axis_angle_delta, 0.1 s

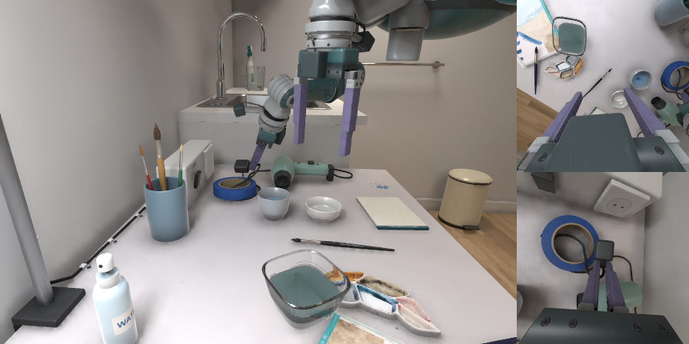R 137 -335 810, -5 -51 -86, -70 -60 40, 9. L 237 -47 943, 0 0 -100, 0 -100 0, 80. Camera 612 234 1057, -61 -71 -34, -76 65 1

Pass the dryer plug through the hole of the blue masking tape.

right position: 0.0 0.2 0.1; rotation: -0.36 0.46 -0.81 7.4; gripper: 0.0
left position: 0.0 0.0 0.0
